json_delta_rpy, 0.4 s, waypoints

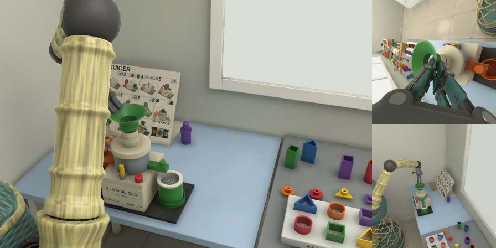R 640 -27 327, -13 -72 -68, 12 67 -73, 7. Base. Camera -293 -594 926, 80 28 -53, 32 -95 -1

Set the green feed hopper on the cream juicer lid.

{"arm": {"position": {"x": -1.5, "y": 0.4, "z": -22.7}, "rotation": {"roll": -0.1, "pitch": 0.0, "yaw": 0.0}}}
